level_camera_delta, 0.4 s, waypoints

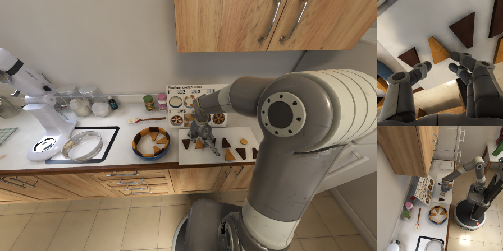R 64 624 439, 0 100 0, 88 0 -47, 40, tips 0 -33 176, 30 31 178, 0 31 178, -30 125 157. Base. Head 11 47. Camera 694, 0 73 68, 100 0 0

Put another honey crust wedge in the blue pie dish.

R501534499500500500516t500492500i500508500m500508500r500500500 B500500500 E500500
